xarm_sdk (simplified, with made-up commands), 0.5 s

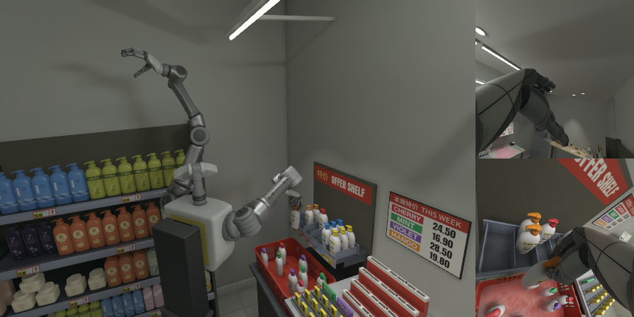R 747 -219 1086, -3 -4 -100, 23 -97 3, 17, tips 16 33 134, 26 67 135, 6 67 135, -11 47 60. L 60 358 2043, -63 76 -17, 57 29 -77, 104, tips 9 10 133, 25 -112 135, 6 -113 135, -11 -113 131. Base. Camera -729 -760 1855, 81 54 -25, 54 -84 -7
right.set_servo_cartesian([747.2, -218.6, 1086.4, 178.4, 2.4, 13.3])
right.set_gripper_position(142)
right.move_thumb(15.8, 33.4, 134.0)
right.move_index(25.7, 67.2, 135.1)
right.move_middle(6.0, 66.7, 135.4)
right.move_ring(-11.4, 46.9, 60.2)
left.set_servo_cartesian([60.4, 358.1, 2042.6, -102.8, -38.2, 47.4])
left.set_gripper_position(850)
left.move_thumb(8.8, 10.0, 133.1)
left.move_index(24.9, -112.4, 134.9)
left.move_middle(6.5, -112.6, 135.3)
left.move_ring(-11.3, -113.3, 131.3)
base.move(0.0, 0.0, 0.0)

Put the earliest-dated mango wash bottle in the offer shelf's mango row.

right.set_servo_cartesian([805.0, -254.5, 1075.7, 174.8, -0.1, 6.9])
right.set_gripper_position(21)
right.move_thumb(16.8, 56.4, 125.9)
right.move_index(23.9, 56.6, 131.4)
right.move_middle(5.8, 55.3, 130.6)
right.move_ring(-11.5, 47.0, 60.1)
left.set_servo_cartesian([60.8, 358.4, 2042.5, -102.8, -38.1, 47.4])
base.move(0.0, 0.1, 0.0)
